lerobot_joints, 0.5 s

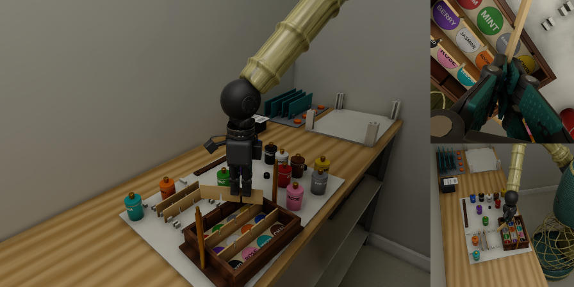R joints 136 5 48 114 -49 -47 36, 579 112 994, 1 1 -100, 61 -79 0, 3. Torso joints 625. Base. Camera 186 482 1390, 71 -54 -44, -63 -78 -6
{"j1.pos": 136.1, "j2.pos": 4.9, "j3.pos": 47.8, "j4.pos": 113.7, "j5.pos": -48.9, "j6.pos": -47.1, "j7.pos": 36.5, "grip.pos": 3, "t1.pos": 624.7, "forward.pos": 0.0, "left.pos": 0.0, "turn_left.pos": 0.0}

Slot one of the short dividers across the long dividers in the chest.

{"j1.pos": 142.7, "j2.pos": 2.6, "j3.pos": 44.5, "j4.pos": 119.5, "j5.pos": -43.1, "j6.pos": -41.2, "j7.pos": 56.3, "grip.pos": 0, "t1.pos": 623.9, "forward.pos": 0.0, "left.pos": 0.0, "turn_left.pos": 0.0}
